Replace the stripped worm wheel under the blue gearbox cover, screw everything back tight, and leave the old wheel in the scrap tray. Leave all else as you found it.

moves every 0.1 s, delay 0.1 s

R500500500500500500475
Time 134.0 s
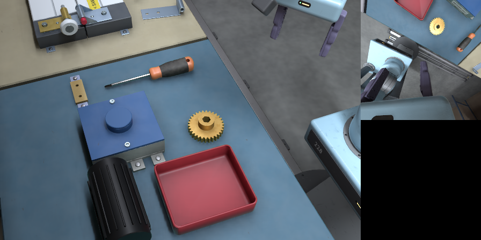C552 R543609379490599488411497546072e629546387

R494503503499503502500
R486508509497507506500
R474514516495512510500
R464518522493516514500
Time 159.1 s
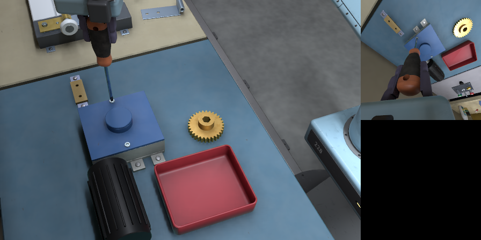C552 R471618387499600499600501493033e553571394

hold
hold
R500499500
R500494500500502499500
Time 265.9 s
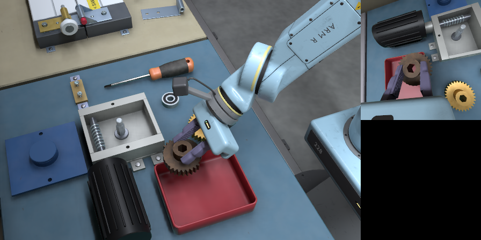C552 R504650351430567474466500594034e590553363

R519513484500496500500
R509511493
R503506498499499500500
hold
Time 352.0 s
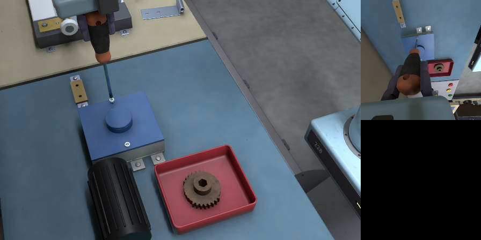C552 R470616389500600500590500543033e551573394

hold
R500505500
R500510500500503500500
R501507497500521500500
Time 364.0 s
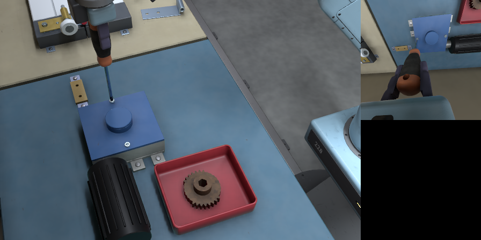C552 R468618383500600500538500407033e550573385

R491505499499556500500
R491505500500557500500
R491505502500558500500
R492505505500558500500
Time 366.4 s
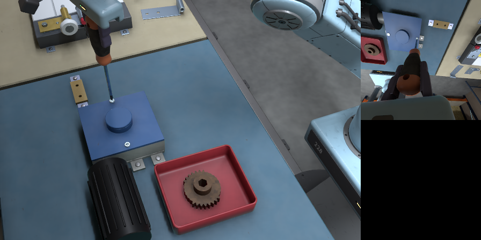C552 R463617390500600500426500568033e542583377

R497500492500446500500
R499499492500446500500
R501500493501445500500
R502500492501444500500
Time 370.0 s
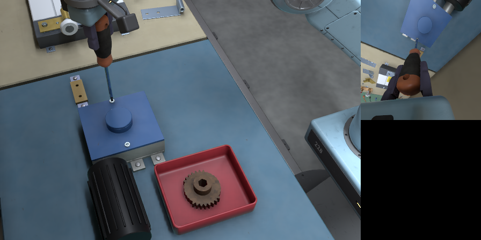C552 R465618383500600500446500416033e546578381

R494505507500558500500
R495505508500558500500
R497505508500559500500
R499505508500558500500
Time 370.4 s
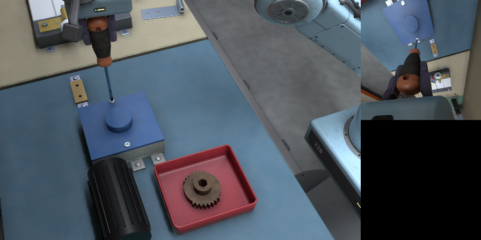C552 R462618386500600500401500487033e542582379

R501505508500557500500
R502505507500556500500
R504505506500556500500
R505505505500555499500
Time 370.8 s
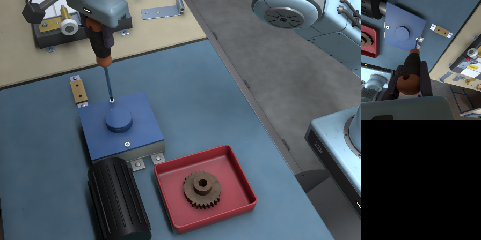C552 R463618390500600500424500565033e542583377

R504502503500540499500
R501498501
R499496498501488500500
R496496496500463500500
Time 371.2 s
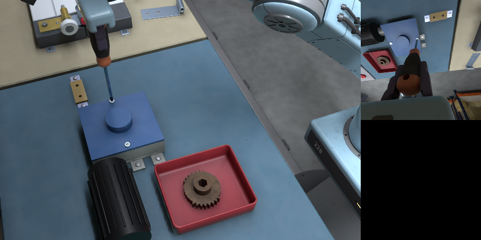C552 R464618391500600500457500590033e542583375

R495498495500450499500
R495500494500447499500
R497500493500446500500
R499499492500446500500
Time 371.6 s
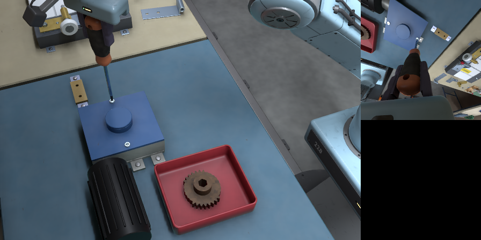C552 R462618388500600500407500537033e541584378

R500499492500445500500
R502500492500444500500
R504500493501444499500
R505500494501443499500
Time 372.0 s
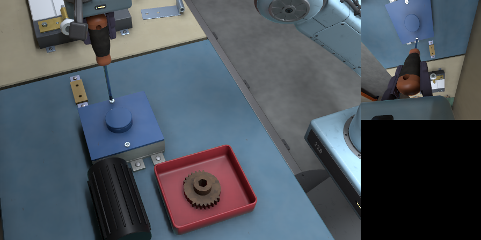C552 R463617385500600500410500456033e543582380

R506500494500444500500
R507500496500443500500
R508499498501444500500
R508500500501445500500
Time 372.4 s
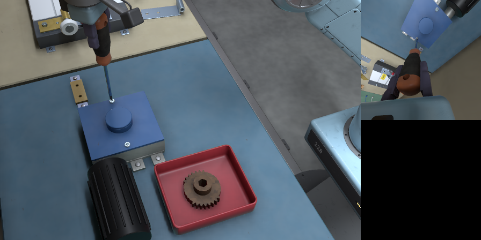C552 R465617383500600500475500403033e546578382

R509499501500445499500
R508500503500446499500
R506500504500447500500
R505499505500447500500
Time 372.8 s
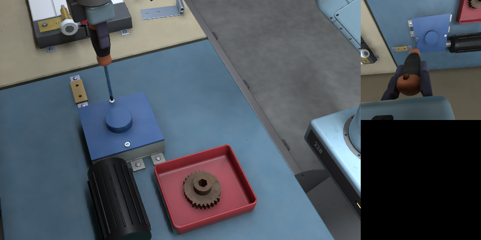C552 R469618384500600500554500416033e550574385

R504499506501448500500
R503500507500448500500
R502500508500449500500
R500500508500449500500
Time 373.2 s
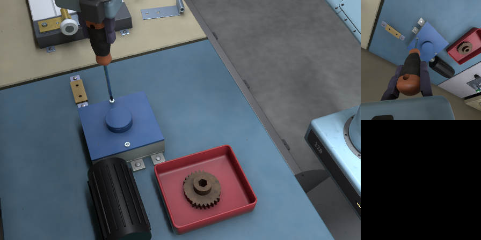C552 R470617386500600500598500480033e552572390

R499500507500450500500
R499500505500462500500
R499500503500482500500
hold
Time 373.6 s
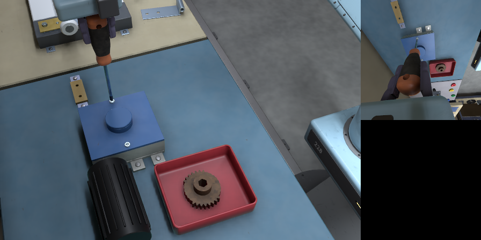C552 R470618389500600500591500541033e552572394

hold
R500499500500500500500
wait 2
R500504500
R500508499500503500500
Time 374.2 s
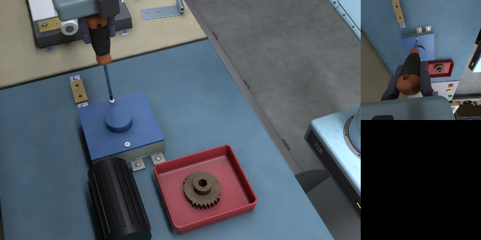C552 R470617389500600500591500542033e552572395

R501506497500521500500
R501504494500540500500
R500504492500549500500
R499504492500551500500
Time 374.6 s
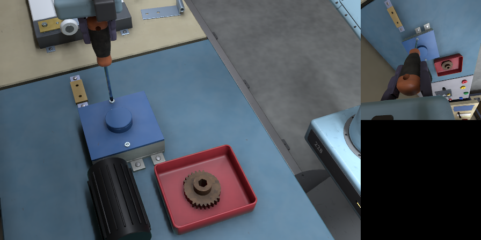C552 R471618388500600500599500513033e552572393

R498504492499552500500
R496504493499553500500
R495504493500553500500
R493504494500553500500
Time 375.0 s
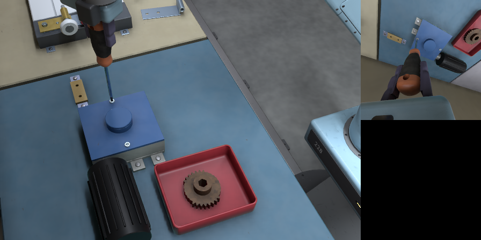C552 R470618385500600500580500440033e552572388

R492504495499555500500
R491504497499556500500
R491504499500555501500
R491504500500557501500
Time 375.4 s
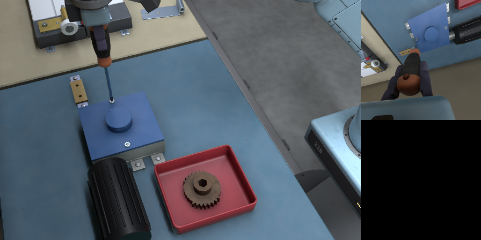C552 R467619383500600500511500401033e549575383

R491504502500558501500
R492504504500557500500
R493504506499558500500
R494504507500558501500
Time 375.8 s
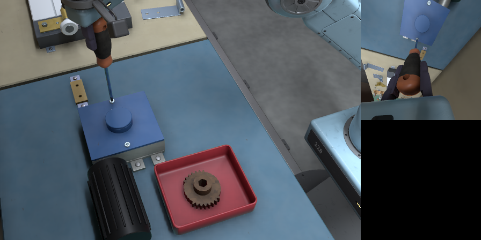C552 R464619384500600501433501426033e544580380

R496504507500557500500
R498504508500557500500
R500504508500556500500
R501504508500555500500
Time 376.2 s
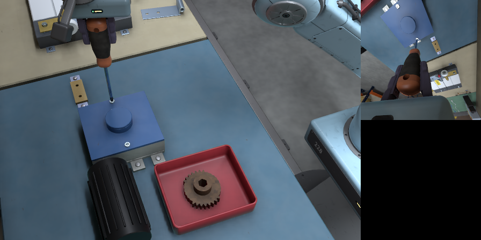C552 R462619387500600500400500503033e542583378

R502505508500555500500
R504505506500555500500
R505504505500553500500e502501486
R504501503500537500500
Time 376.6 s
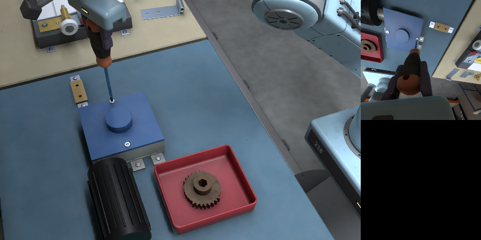C552 R463619390500600500434500575033e542583376

R502497501
R498495498500485499500
R495496496500460499500
R494500495500449500500
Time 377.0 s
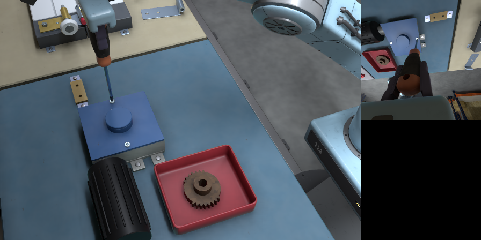C552 R464617390500600500452500588033e542584375

R496500493500446500500
R498499493500446500500
R498499493501446499500
R500499492501446499500
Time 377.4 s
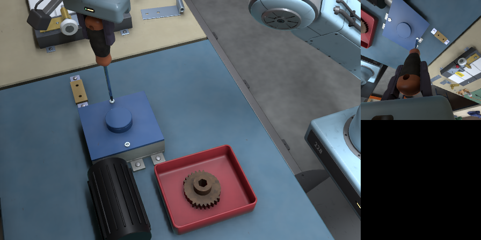C552 R462618388500600500404500526033e541584378

R502500492500445499500
R504500493500444500500
R505500494500444500500
R507500495500443499500
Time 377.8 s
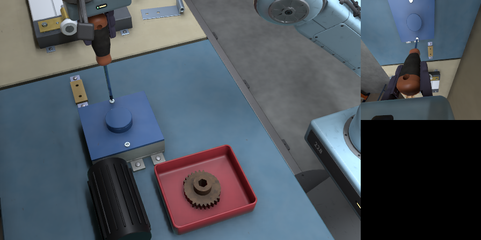C552 R463617384500600500416500446033e543582379

R508500496501443499500
R508499497501444500500
R508499500500445500500
R508500502500446499500
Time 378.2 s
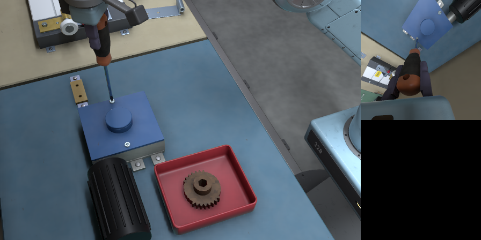C552 R466617383500600501486501401033e547577381

R507500503500446499500
R507499504500447500500
R506500506500447500500
R504500506500448500500
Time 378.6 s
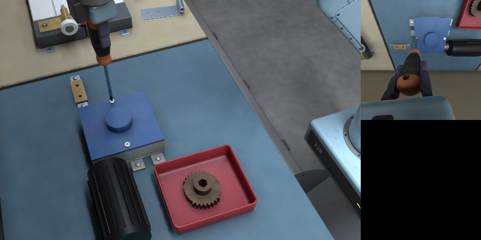C552 R469617384500600500563500422033e551573386

R502500507500449500500
R502499508500449500500
R500499507501449500500
R499500507501451500500
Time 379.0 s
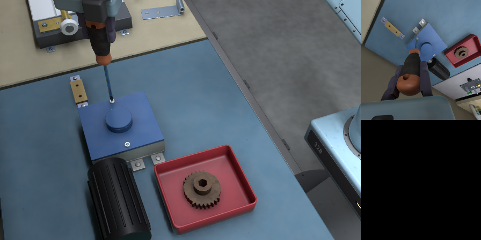C552 R471617387500600500600500490033e552572391

R499501505500464500500
R499500503499484500500
hold
hold
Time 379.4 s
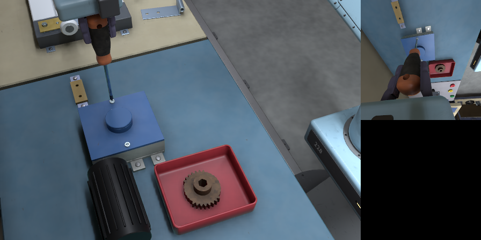C552 R470617389500600500591500541033e552572394

R501500500
R500504500
R500507500500503500500
R501505498500520500500
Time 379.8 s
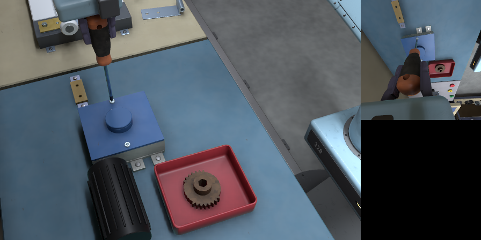C552 R470618389500600500591500541033e552572394

R502504495500539500500
R500504493500548500500
R499504492500551500500
R497503492500553500500
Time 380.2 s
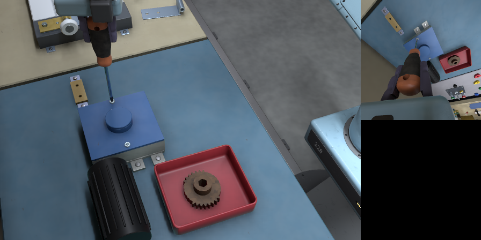C552 R471619387499600500600501494033e553571391

R496503493500553500500
R495503494500554500500
R494503495500554500500
R492503496500554500500
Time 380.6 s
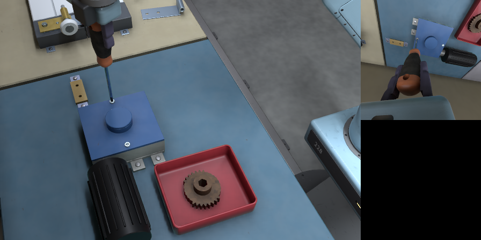C552 R470619384500600500566500425033e551572386

R492503497500555500500
R491503499500556501500
R492503501500553500500
R492503502500548500500
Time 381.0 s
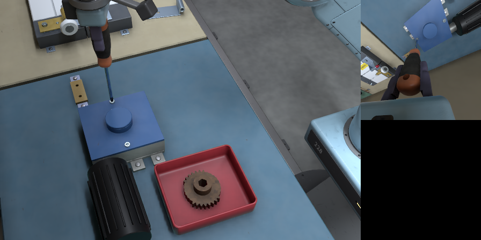C552 R466619383500600500490500401033e548576382

R493503503500546500500
R494503504501546500500
R495503505501546500500
R496503506500546501500
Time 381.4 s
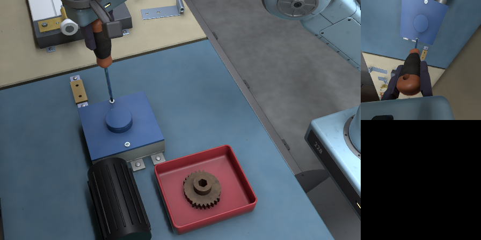C552 R463619384500600500428500431033e544581379

R497503507500545500500
R497503507500545500500
R499503507501545500500
R500503507501545500500
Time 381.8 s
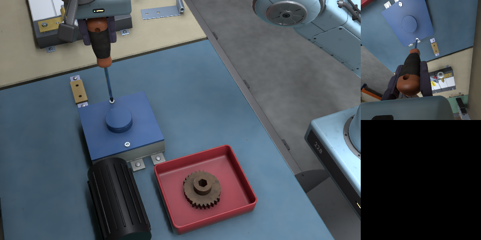C552 R462619386500600500400500491033e542583379

R501503507501546500500
R502503507500546500500
R503503506500545500500
R504503505501545499500
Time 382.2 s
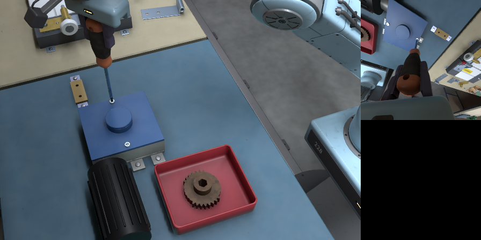C552 R463619389500600500417500556033e542583377

R505503504501545500500
R506503504501545500500
R506503503500545499500
R506503502500545499500
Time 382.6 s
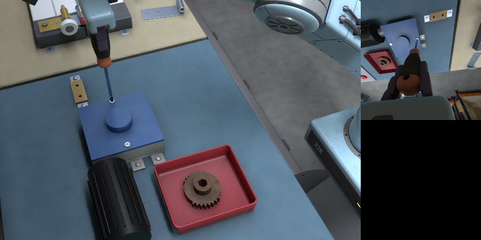C552 R465619391500600500469500595033e543583373

R505503500501531499500
R502503500501513499500
R501503500
hold
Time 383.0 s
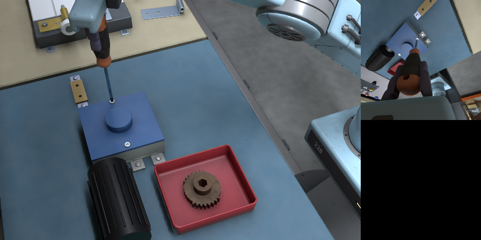C552 R466619392500600500512500599033e544583370

hold
R500503500501498499500
R499503500501494499500
R499499500500494499500
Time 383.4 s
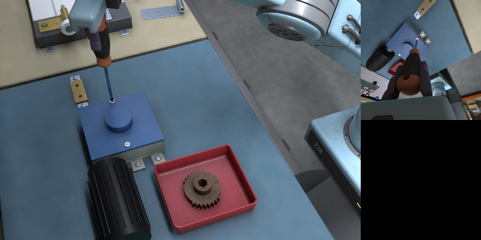C552 R466619391499600500512500599033e544583370

R500495501500496499500
R498494500500482500500
R495496499501461499500
R492499498501450499500
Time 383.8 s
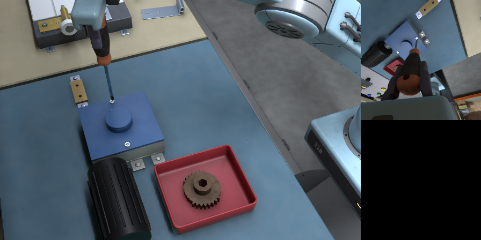C552 R466617391500600500496500600033e543583372

R493500496500448500500
R495500495499447500500
R495499494500447499500
R496499493500447499500
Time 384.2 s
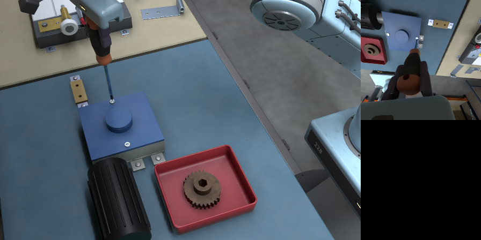C552 R463617390500600500427500568033e542583377

R498500492500449499500
R500500495500466500500
R500500498500487500500
hold
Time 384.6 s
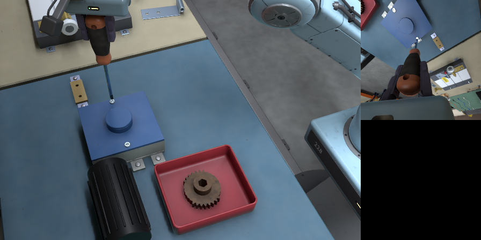C552 R462617387500600500400500505033e541584379

hold
R500500498500500500500
R500501497
R500505498
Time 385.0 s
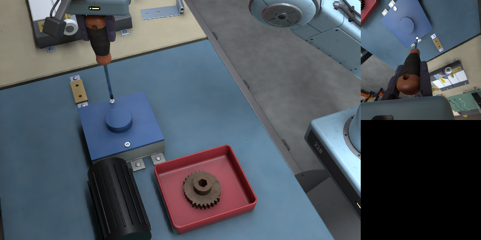C552 R462617387501600500400501503033e541584379

R500508500500503500500
R500506503500518500500
R501504505500535500500
R501504506499543500500
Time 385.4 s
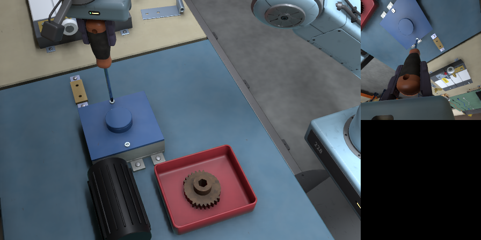C552 R462619387500600501401500514033e542583378

R502504507499546500500
R503504506499547500500
R504504504500545500500
R504504503500535499500
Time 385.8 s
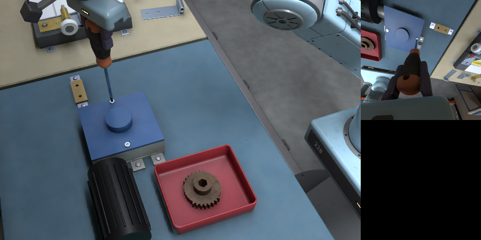C552 R463619390500600500429500570033e542583376

R503504502500525499500
R502504501499520499500e499503492
R499500500500499500500e500500500
Re500499504
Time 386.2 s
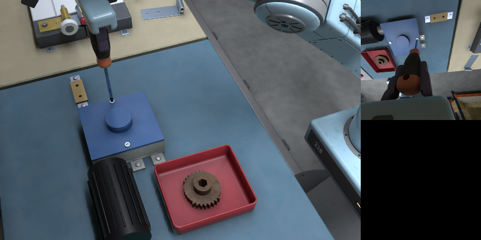C552 R464619391500600500459500591033e543583374

hold
R500500500
hold
hold
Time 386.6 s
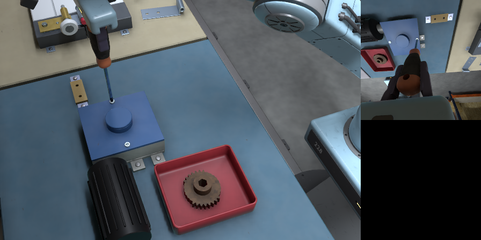C552 R464619390500600501453499588033e543583375

R500496500
R500492500
R501488500
R501487501
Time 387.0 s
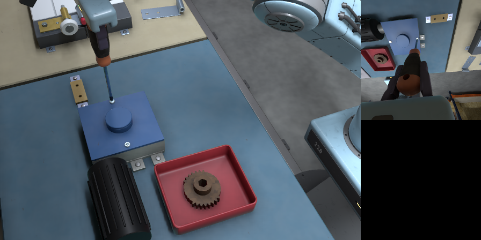C552 R464617390500600501453499588033e543583375

R505488508497501505500
R511491516495502510500
R516497520494502512500
R515507521494502513500
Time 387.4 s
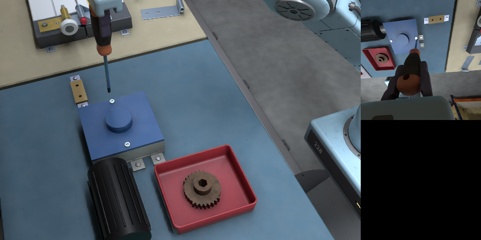C552 R466612394492600497455500589033e548577376

R515513521493503514500
R517513522493503514500
R518517524493503516500
R519522525493503518500
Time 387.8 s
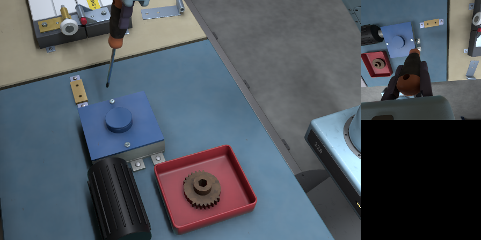C552 R473617403472595487459500591033e562565377

R520524525492503519500
R517526523493503518500
R516525520494503517500
R515526518494503516500
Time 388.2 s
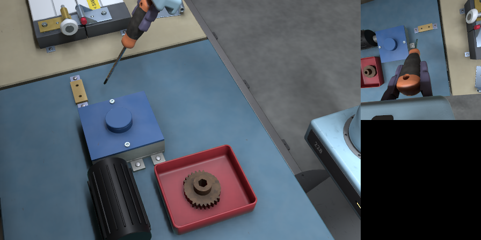C552 R481627414447582479463500593033e573557385

R514530518494503515500
R513535516495502514500
R513537513497502511500e490508523
R512536509499501506500
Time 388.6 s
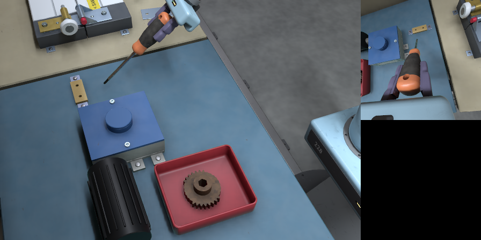C552 R487641422429566475467501594033e574557394

R512534505
R512535504
R511540503
R509542501
